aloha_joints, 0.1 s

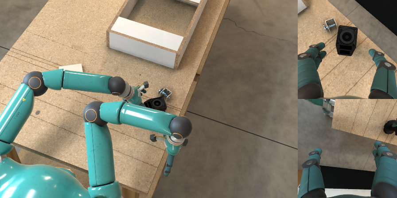R joints 151 1 89 115 53 108 72, 331 -351 224, 9 11 -99, 95 30 12, 126, tips 0 -75 146, 12 74 147, -12 74 147. L joints 137 27 -97 73 -75 48 -61, 584 -182 113, 40 -44 -80, -73 -68 0, 109, tips 0 64 146, 12 -63 147, -12 -63 147. Torso joints 428. Camera -392 -455 1569, 56 15 -81, 35 -93 7
[2.384, 0.465, -1.686, 1.266, -1.315, 0.835, -1.061, 0.87, 0.000, 0.064, 0.146, 0.012, -0.063, 0.147, -0.012, -0.063, 0.147, 2.632, 0.015, 1.545, 2.004, 0.931, 1.889, 1.258, 1.00, 0.000, -0.075, 0.146, 0.012, 0.074, 0.147, -0.012, 0.074, 0.147, 0.428]

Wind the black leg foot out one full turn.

[2.334, 0.405, -1.693, 1.183, -1.330, 0.812, -1.093, 0.75, 0.000, 0.057, 0.146, 0.012, -0.052, 0.147, -0.012, -0.052, 0.147, 2.633, 0.015, 1.545, 2.004, 0.930, 1.889, 1.257, 1.00, 0.000, -0.075, 0.146, 0.012, 0.074, 0.147, -0.012, 0.074, 0.147, 0.428]
